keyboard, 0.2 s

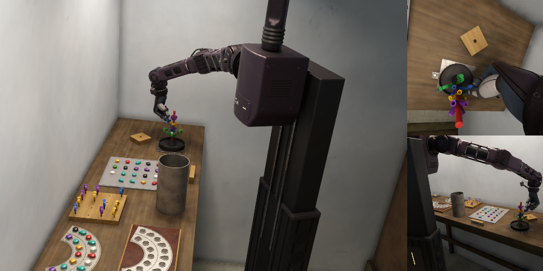R -81 772 1874, 67 68 -29, -55 72 42, 0, tips 12 33 105, 14 43 105, 6 36 58, -8 34 51, -18 34 46. Base. Camera 1740, 4 41 91, 100 -10 0

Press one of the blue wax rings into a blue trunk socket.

> d2 f2 s2
